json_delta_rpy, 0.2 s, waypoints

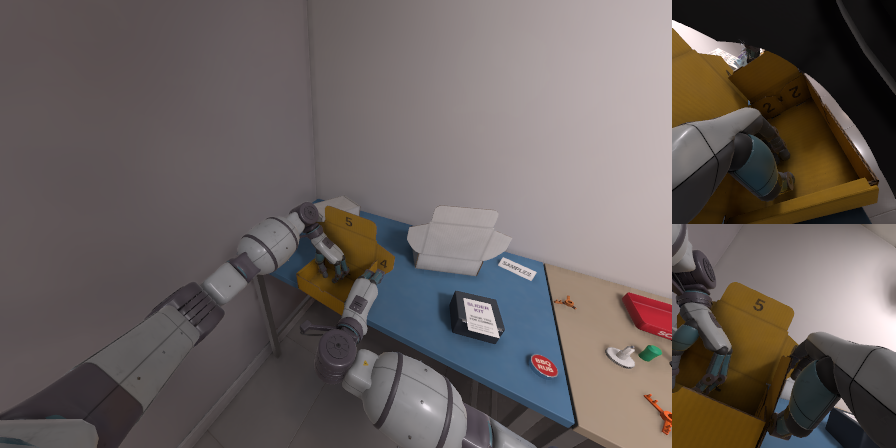R 639 56 985, 75 -12 -65, 60 -28 75, 72, tips 22 11 153, 30 103 155, 5 102 154. L 751 208 903, -1 1 -100, 20 98 1, 22, tips 22 -38 153, 30 -79 154, 6 -82 154. Base. Head 15 33. Camera 141 22 1547, 81 22 -54, 26 -97 0

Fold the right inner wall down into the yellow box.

{"right": {"position": {"x": 2.9, "y": 7.0, "z": -0.6}, "rotation": {"roll": -4.6, "pitch": -0.2, "yaw": 8.5}, "grip": 0.55, "thumb": {"thumb_x": 0.0, "thumb_y": 5.0, "thumb_z": 0.0}, "index": {"index_x": 0.0, "index_y": -3.6, "index_z": 0.0}, "middle": {"middle_x": 0.0, "middle_y": -1.5, "middle_z": 0.0}}, "left": {"position": {"x": -0.4, "y": 2.1, "z": -8.7}, "rotation": {"roll": 0.2, "pitch": 0.1, "yaw": 0.0}, "grip": 0.22, "thumb": {"thumb_x": -0.9, "thumb_y": 2.6, "thumb_z": 0.4}, "index": {"index_x": 0.2, "index_y": -1.8, "index_z": 0.7}, "middle": {"middle_x": 0.0, "middle_y": -0.2, "middle_z": 0.0}}}
